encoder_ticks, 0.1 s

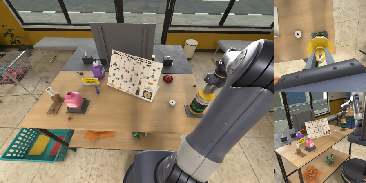R joints 31 32 78 0 71 142, 465 -244 231, 0 0 -100, 11 -99 0, 31. Torso joints 511. Base. Head 2 50. Camera 18 156 733, 65 3 -76, 4 -100 0
2402,2407,2930,2048,2858,3668,31,511,0,0,2048,2075,2612

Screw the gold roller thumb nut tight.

2402,2407,2929,2047,2860,3682,21,511,0,0,2048,2075,2612
